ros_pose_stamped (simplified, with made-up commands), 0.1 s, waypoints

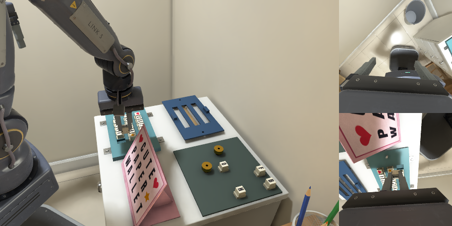R 333 -301 794, 13 11 -99, -65 76 0, 17. L 368 168 958, 0 0 -100, 0 -100 0, 110. Base. Camera -94 -667 1226, 72 37 -58, 46 -89 -1
right_pose: {position: {x: 0.3334, y: -0.3006, z: 0.7941}, orientation: {x: -0.347, y: 0.934, z: 0.027, w: 0.080}}
right_gripper: {position: 0.0169}
left_pose: {position: {x: 0.3678, y: 0.1680, z: 0.9584}, orientation: {x: -1.000, y: 0.000, z: 0.001, w: 0.001}}
left_gripper: {position: 0.1100}
base: {forward: 0.0000, left: 0.0000, turn_left: 0.000}

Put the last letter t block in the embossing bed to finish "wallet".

right_pose: {position: {x: 0.3260, y: -0.2853, z: 0.7766}, orientation: {x: -0.375, y: 0.923, z: 0.034, w: 0.078}}
right_gripper: {position: 0.0129}
left_pose: {position: {x: 0.3681, y: 0.1674, z: 0.9584}, orientation: {x: -1.000, y: 0.000, z: 0.000, w: 0.000}}
